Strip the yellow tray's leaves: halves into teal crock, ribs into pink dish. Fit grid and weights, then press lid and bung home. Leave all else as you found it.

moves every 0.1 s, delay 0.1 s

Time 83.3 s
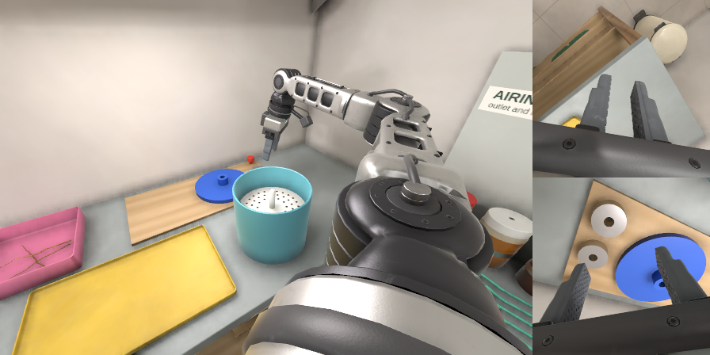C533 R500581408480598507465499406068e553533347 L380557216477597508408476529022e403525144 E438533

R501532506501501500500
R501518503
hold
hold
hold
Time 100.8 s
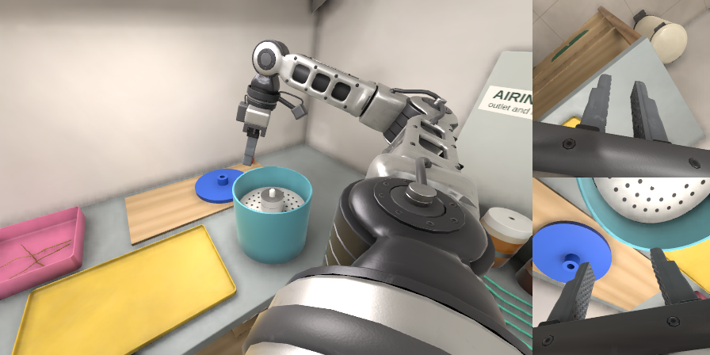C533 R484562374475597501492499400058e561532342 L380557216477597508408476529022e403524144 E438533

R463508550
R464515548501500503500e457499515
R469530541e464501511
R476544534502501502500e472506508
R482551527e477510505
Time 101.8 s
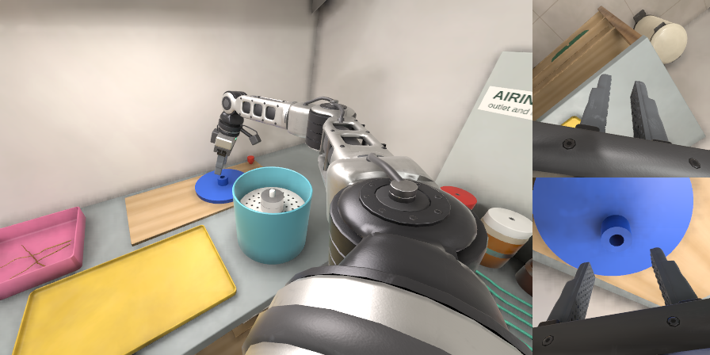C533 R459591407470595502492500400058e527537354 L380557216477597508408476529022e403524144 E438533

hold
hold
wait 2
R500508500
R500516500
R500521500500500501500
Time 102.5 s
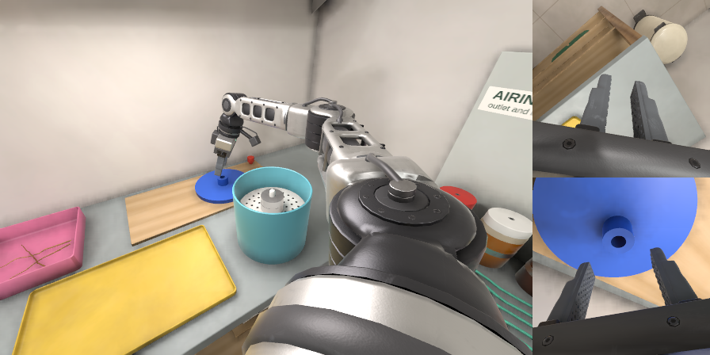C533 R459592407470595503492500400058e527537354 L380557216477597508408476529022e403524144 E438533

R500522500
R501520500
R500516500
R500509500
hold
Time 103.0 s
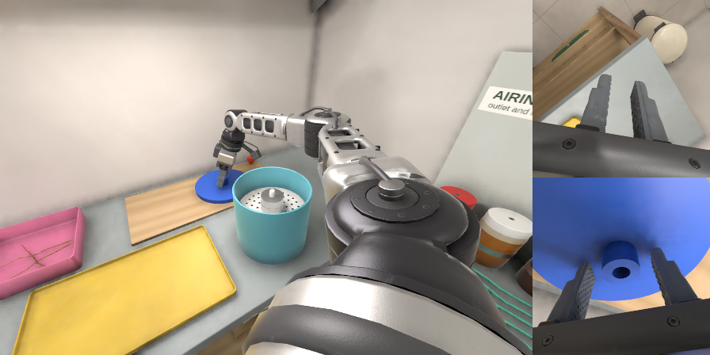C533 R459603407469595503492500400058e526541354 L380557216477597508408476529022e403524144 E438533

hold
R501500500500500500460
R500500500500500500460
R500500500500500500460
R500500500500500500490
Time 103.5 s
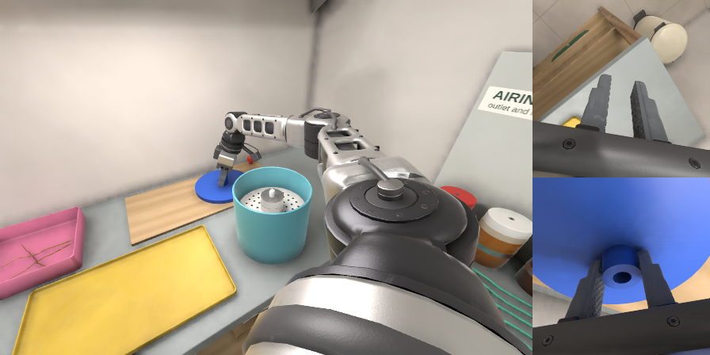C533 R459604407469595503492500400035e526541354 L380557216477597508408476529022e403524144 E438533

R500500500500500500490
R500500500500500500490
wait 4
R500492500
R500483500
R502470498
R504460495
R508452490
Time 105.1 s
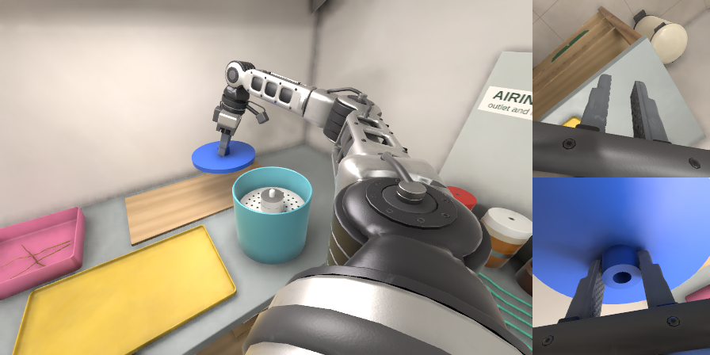C533 R465569399469595503492500400035e537533353 L380557216477597508408476529022e403524144 E438533

R532480458
R535493453
R536500451e546504476 Le500500499
R536500451e543507473
R535501452e539507470
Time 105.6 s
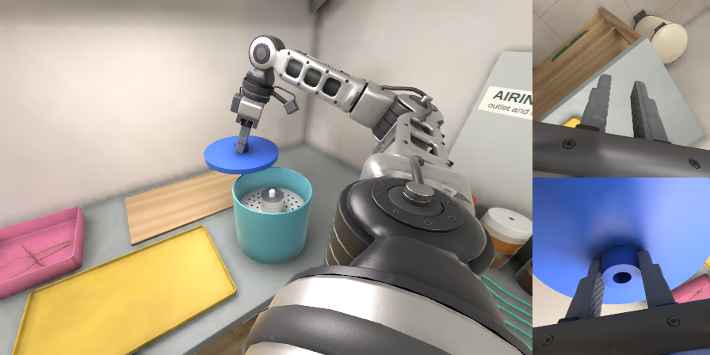C533 R482559376469595504491501400035e559532343 L380557216477597508408476529022e403524144 E438533

R533501455e535507470
R527502463
R520505472
R511510484
R504513494
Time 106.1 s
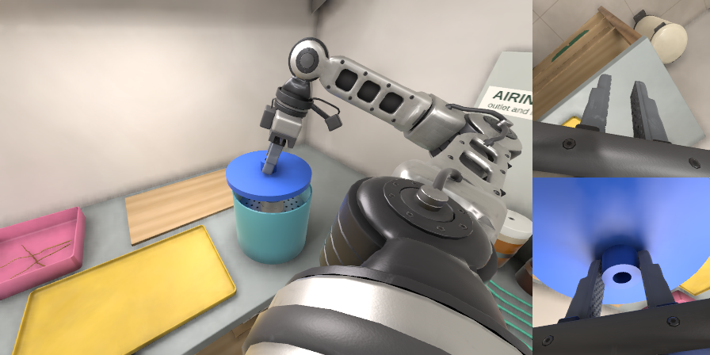C533 R498560355469595503491501400035e577535328 L380557216477597508408476529022e403524144 E438533

R501509499
R500503500
L500500500
hold
R500501500
R500504500
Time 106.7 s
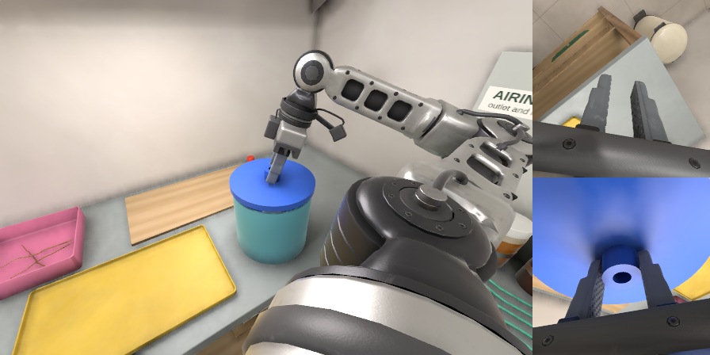C533 R499564353469595503492500400035e579536325 L380557216477597508408476529022e403524144 E438533

R500508500
R500509500
R500508500
R501507500
R500505500
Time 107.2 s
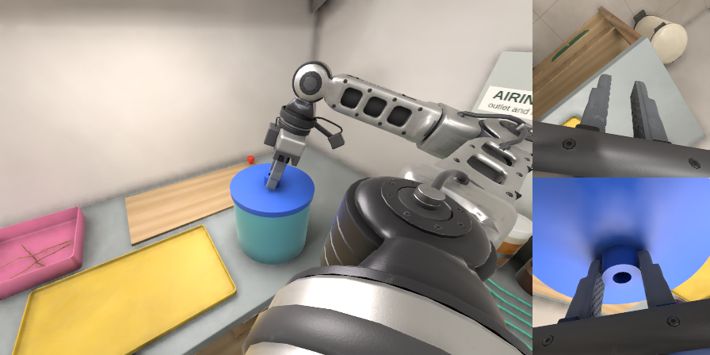C533 R499568353469595503492500400035e579536324 L380557216477597508408476529022e403524144 E438533

R500502500
hold
R500502500
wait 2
R500505500
R500508500
R500512500
R500516500
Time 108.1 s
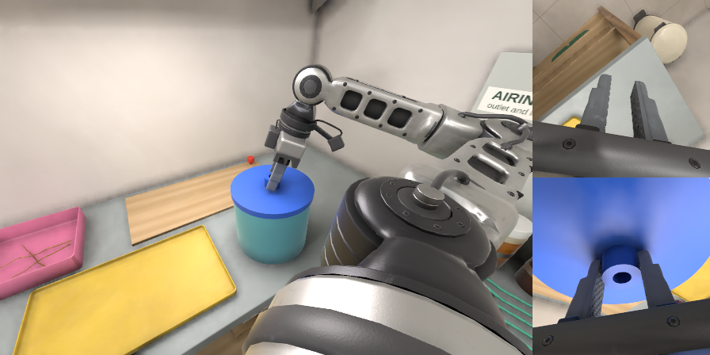C533 R499568353468595503492500400035e580536324 L380557216477597508408476529022e403524144 E438533

R500519500e502503497
R500521500e500504499
hold
hold
R500514500
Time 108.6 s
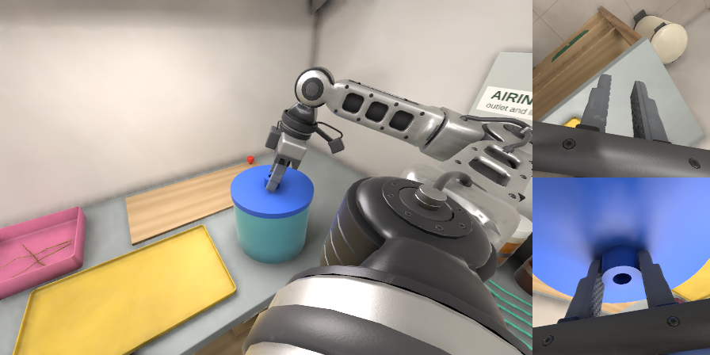C533 R499569354466594504492501400035e580537324 L380557216477597508408476529022e403524145 E438533

R500509500
R500503500
R500499500
R500498500
hold
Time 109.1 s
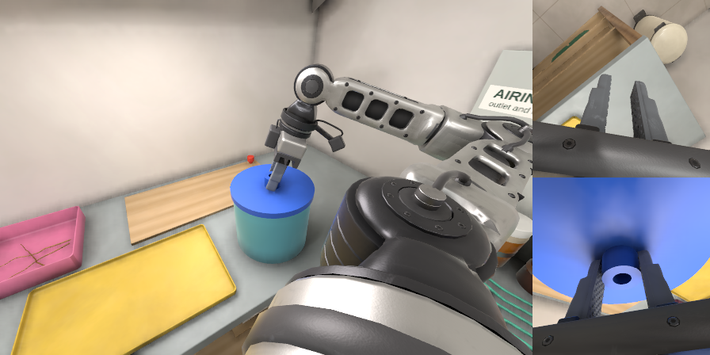C533 R499568353468595503492500400035e580536323 L380556216477597508408476529022e403524144 E438533

hold
R500500500500500500500
hold
hold
hold
R500500500500500500500
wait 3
R500500500500500500523
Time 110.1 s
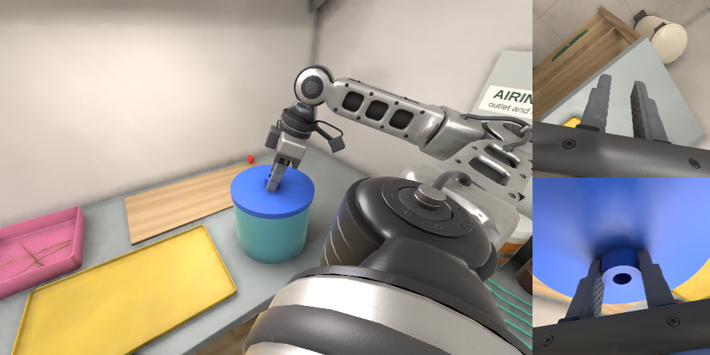C533 R499568353468595503492500400035e580536323 L380556216477597508408476529022e403524144 E438533

hold
hold
R500495500500500499500
R500487500499500498500
R500476501499501499500
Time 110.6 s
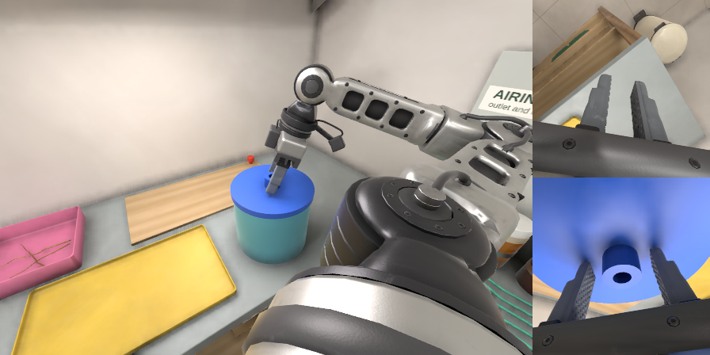C533 R499568353468595503492501400058e580536324 L380556216477597508408476529022e403524144 E438533

R500466502500501500488
R496469517501505501500
R491481539501512502500
R488493555502517503500
R488501560503518503500
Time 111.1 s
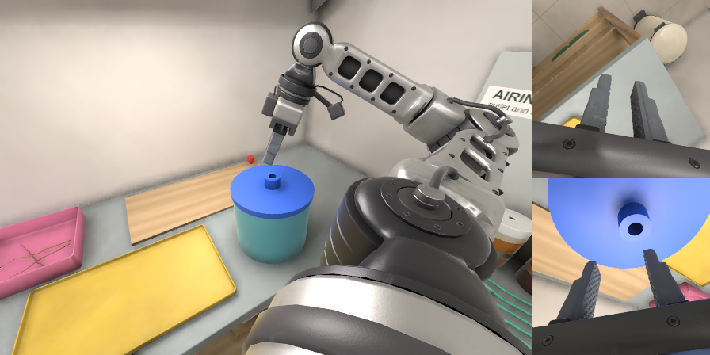C533 R497554361468594506483500401046e574534331 L380556216477597508408476529022e403524144 E438533

R488504560503518503500
R487505561503519503500
R488508561503519504500
R488513560503519504500
R490520557503518503500
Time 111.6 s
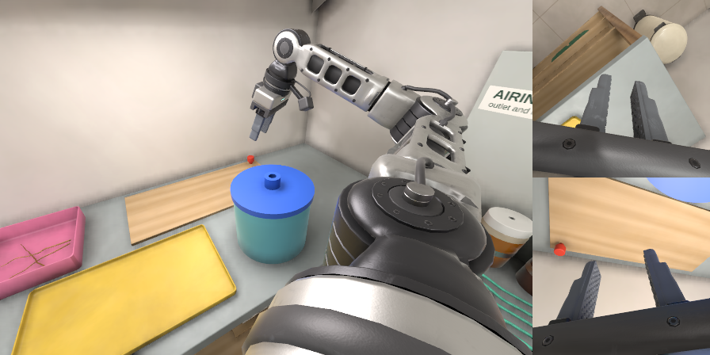C533 R491555394467592521451502413046e562531341 L380556216477597508408476529022e403524144 E438533

R490529553503516502500
R491535549503515502500
R492539547503515503500
R492540546503514503500
R492540546502514502500
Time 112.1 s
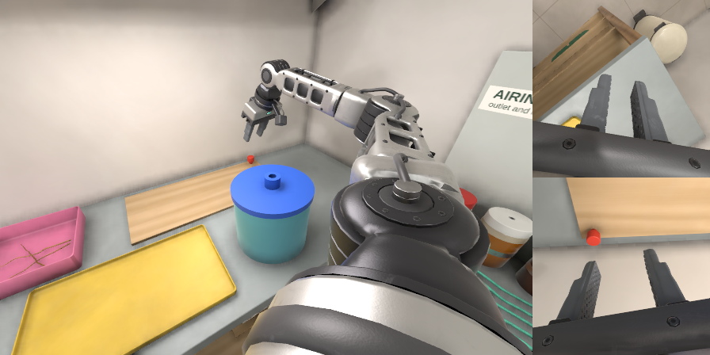C533 R486571422470589534427501432046e548533349 L380556216477597508408476529022e403524144 E438533

R493538543502513502500e459508512
R493535539503512502500e457507508
R495527533503510502500e456510505
R497520524502507501500
R499513514501505500500
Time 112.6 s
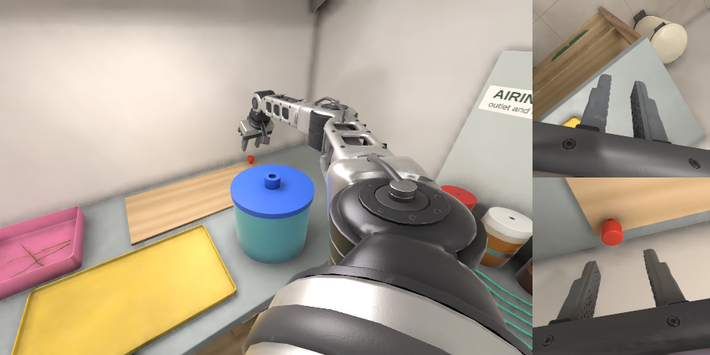C533 R482590443475587542413500450046e526538354 L380556216477597508408476529022e403524144 E438533

R500505506
hold
R500500501501500500500
hold
hold
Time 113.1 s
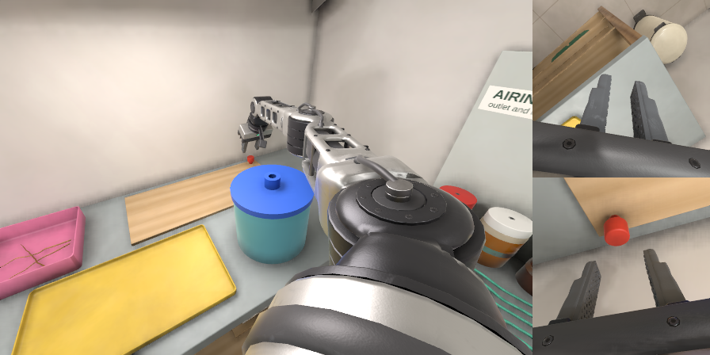C533 R482593447477587544411500454046e518539354 L380557216477597508408476529022e403524144 E438533

R500506500
R500512500
R499517500
R500519500
R500517500
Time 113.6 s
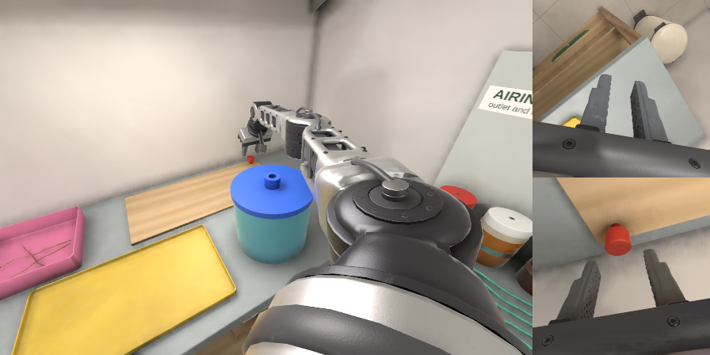C533 R482598447477587544411500454046e516542354 L380557216477597508408476529022e403524144 E438533

R500514500
R500508500
hold
hold
R501499500500500500460
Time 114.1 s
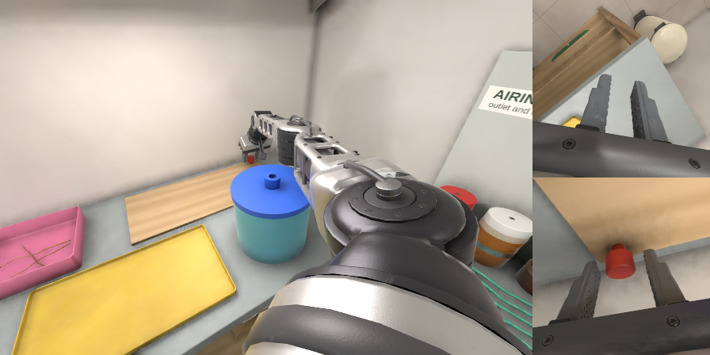C533 R482604447477587544411500454046e513545354 L380557216477597508408476529022e403524144 E438533

R501500500500500500460
R500500500500500500460
hold
hold
hold
R500491500
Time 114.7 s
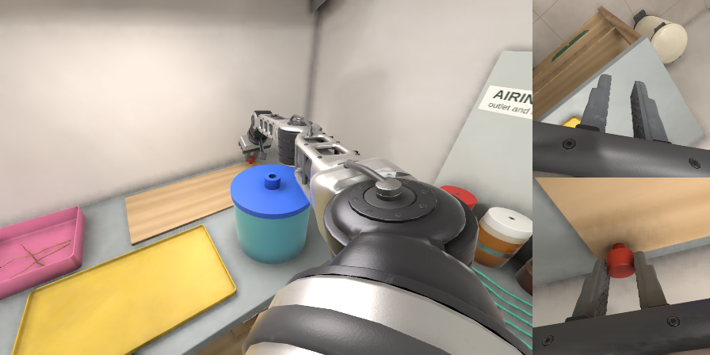C533 R482603447477587544411500454026e513545354 L380557216477597508408476529022e403524144 E438533

R500482499500499500500
R502477493500497500500
R503476486500495500500
R504475480500493500500
R505473471500489500500
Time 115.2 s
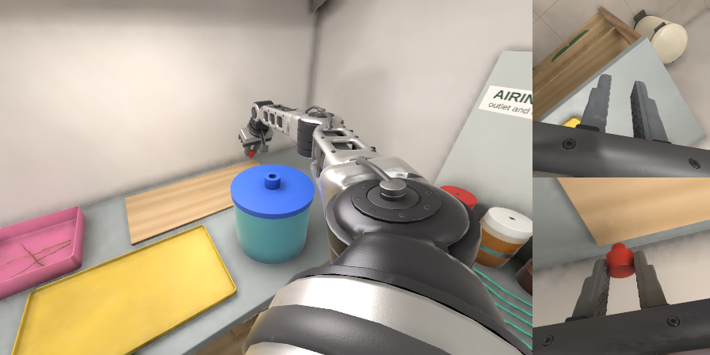C533 R482594444475587544413501450026e525540354 L380557216477597508408476529022e403524144 E438533

R506470460499485501500
R508467453499482501500
R509465448499480500500
R509464446499479500500
R509464445499479500500e538494480
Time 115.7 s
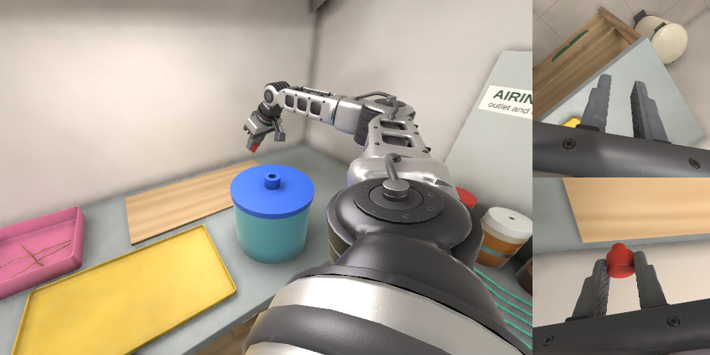C533 R486578422464586535430500428026e552533347 L380557216477597508408476529022e403524144 E438533

R509463445499479500500e531498480
R509463445499479500500e526501482
R510467443499479500500e525501480
R511474440499480500500
R512483437499481500500
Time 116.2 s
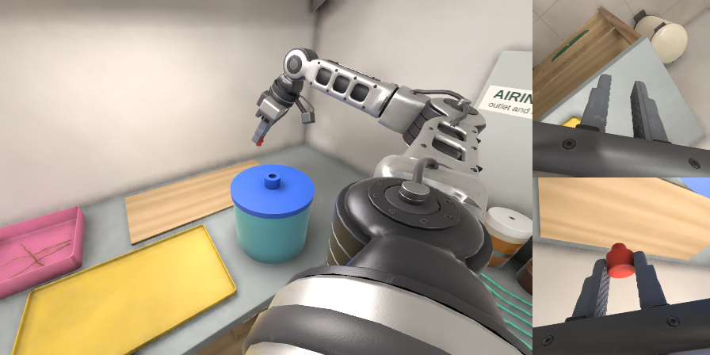C533 R491558392454587520461500408026e569531336 L380556216477597508408476529022e403524144 E438533

R512492436500482501500
R512498439499485501500
R511500445499487500500
R508503460499490500500e512509481
R504507477499494500500e508507488
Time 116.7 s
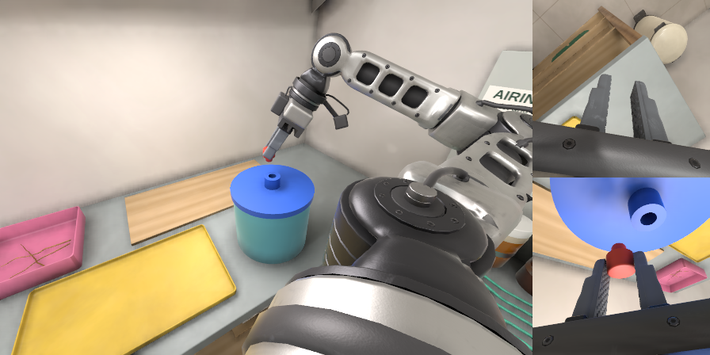C533 R498554359450587506490501401026e582533321 L380556216477597508408476529022e402524144 E438533

R501507490499496500500
hold
hold
R500500500
R500503500
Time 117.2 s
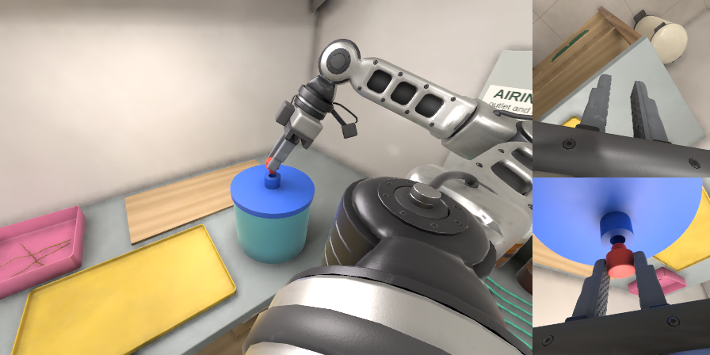C533 R499556353450587502496500400026e584534317 L380556216477597508408476529022e403524144 E438533

R500507500
R500508500
R500507500
R500507500
R500507500
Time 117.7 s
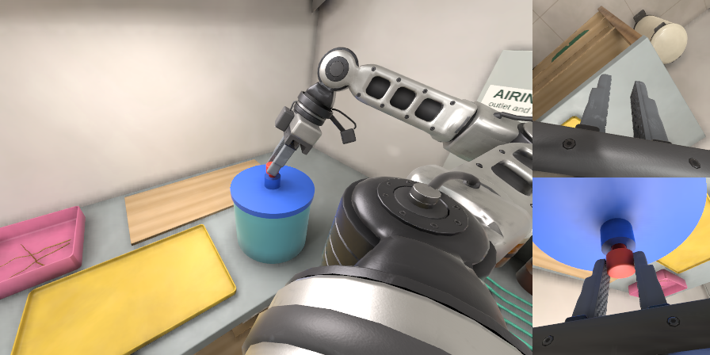C533 R499559353450587502496500400026e585534316 L380556216477597508408476529022e403524144 E438533

R500505500
R500504500
hold
hold
R500506500
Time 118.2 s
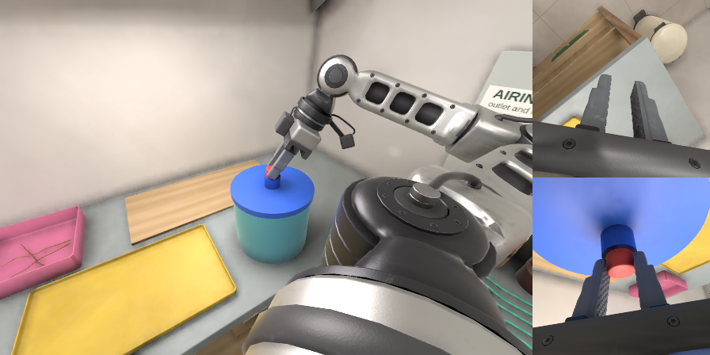C533 R499561353450586502496500400026e585535316 L380556216477597508408476529022e403524144 E438533

R500508500
R500513500
R500517500
R500519500499500498500
R500521500
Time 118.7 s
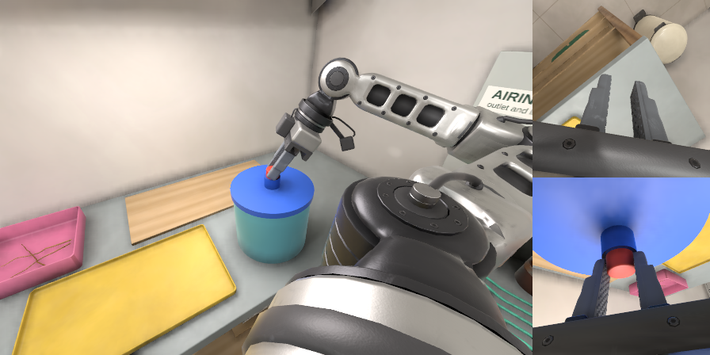C533 R499562354448585503496501400026e586535315 L380557216477597508408476529022e402524145 E438533

hold
hold
R500518500
R500515500
R500510500
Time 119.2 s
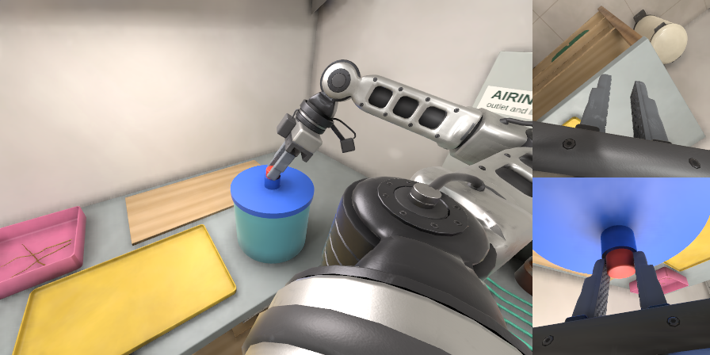C533 R499561354447585504495502400026e586535315 L380557216477597508408476529022e403524145 E438533

R500506500
R500502500
R500499500
hold
hold
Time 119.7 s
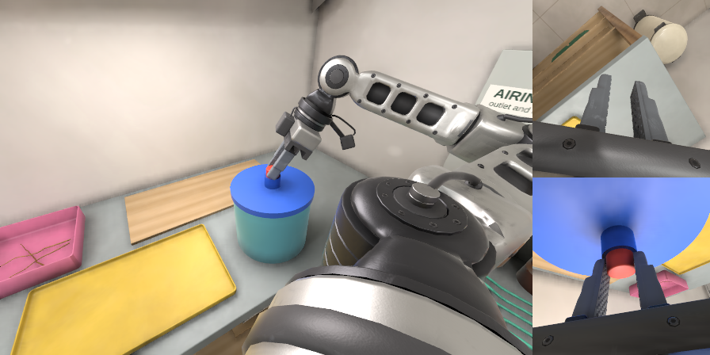C533 R499561353450586502496500400026e585534315 L380556216477597508408476529022e403524144 E438533

hold
R500499500499500500520
hold
hold
R500500500500500499500
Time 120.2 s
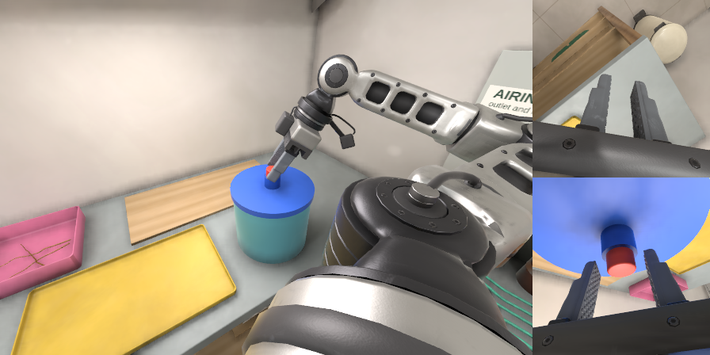C533 R499561353450586502496500400046e585534315 L380556216477597508408476529022e403524144 E438533

R500499500
R500493500e499504503
R500486500
R498475499
R493469495500500500534
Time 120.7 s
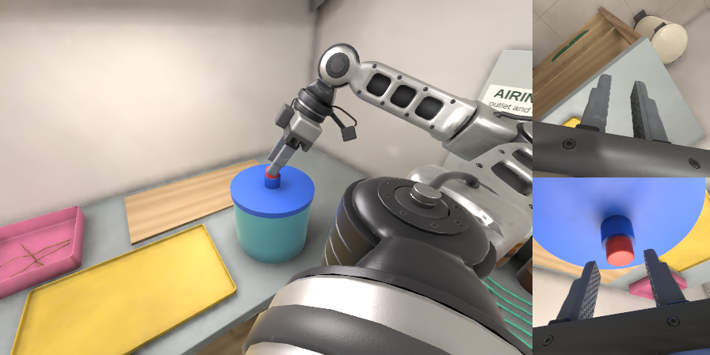C533 R499556353450587502496500400046e584534317 L380556216477597508408476529022e403524144 E438533

R477476486
R460488476
R452496471
R452499470
R455500472
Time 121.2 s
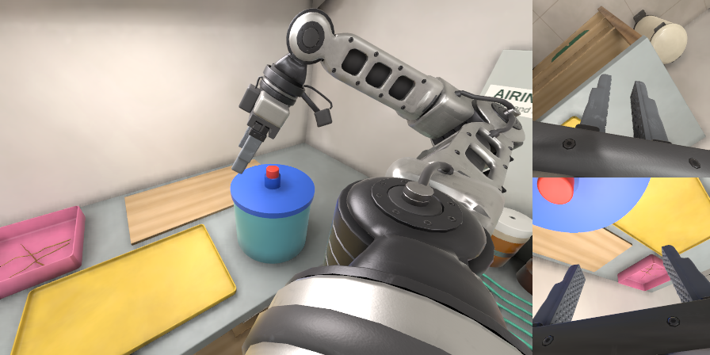C533 R481547343451587502496500400080e575531330 L380556216477597508408476529022e403524144 E438533

R459500475
R470500482
R482500489
R492500495
R498500498
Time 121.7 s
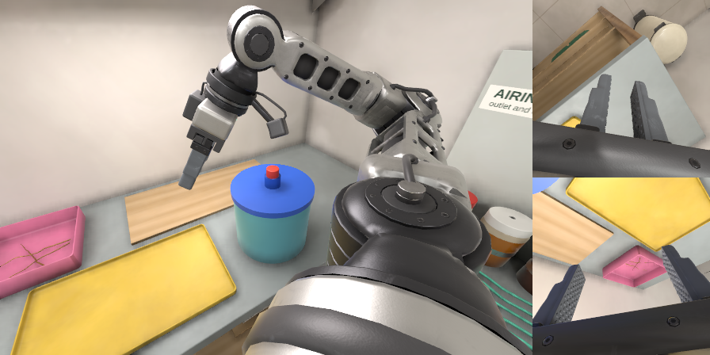C533 R465547333450587502496500400080e556530345 L380556216477597508408476529022e403524144 E438533

hold
hold
hold
hold
hold
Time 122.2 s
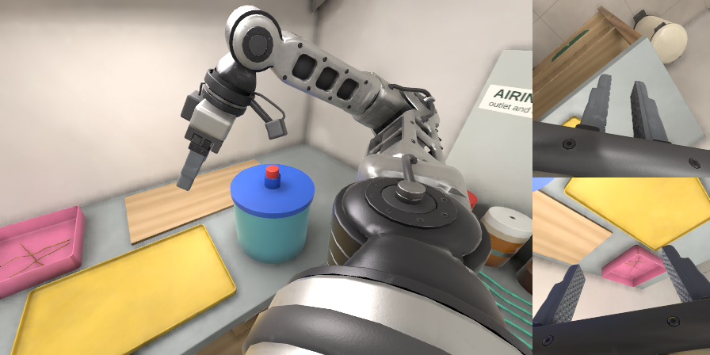C533 R464547332450587502496500400080e556530345 L380556216477597508408476529022e403524144 E438533

hold
hold
hold
hold
hold
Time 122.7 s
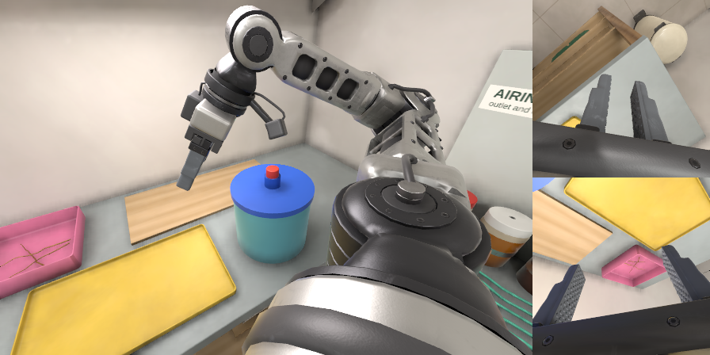C533 R464547332450587502496500400080e556530345 L380556216477597508408476529022e403524144 E438533

done
